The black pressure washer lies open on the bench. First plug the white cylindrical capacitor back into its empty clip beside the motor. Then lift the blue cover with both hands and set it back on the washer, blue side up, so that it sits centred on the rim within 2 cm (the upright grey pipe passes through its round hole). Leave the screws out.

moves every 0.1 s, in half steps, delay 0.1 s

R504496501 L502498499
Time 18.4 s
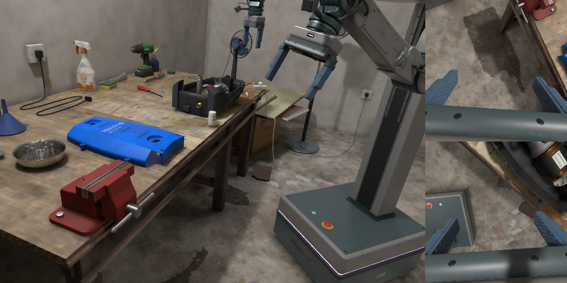C524 R548537616500600500463500593110e602447680 L543536418459590483443489581110e641528456

R499504492501506508500
R490518478499516522500
R480534460499528534500
R472546450498538543500
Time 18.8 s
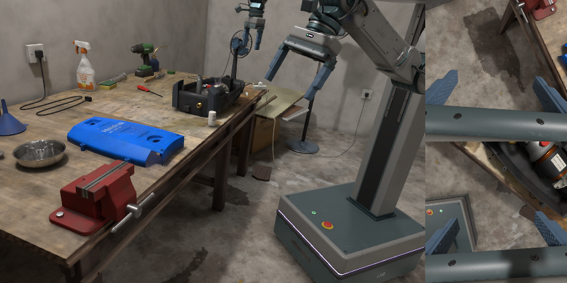C524 R546540613490600500470497595110e609462679 L543536418459590483443489581110e641528456

R469550441498542549500
R466552438499544551500
R467554435501544551500
R467554435502546548500
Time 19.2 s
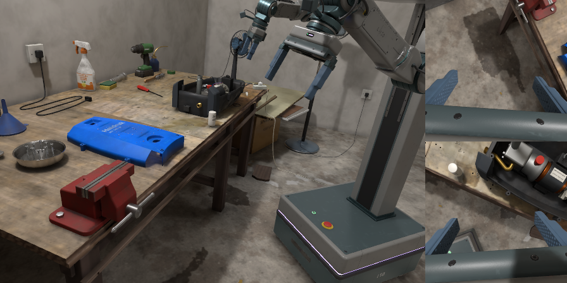C524 R540550603463593505497493600110e626503662 L543536418459590483443489581110e641528456

R468558433503546545500
R467564429504544543500
R467572425505542539500
R463580418506538536500
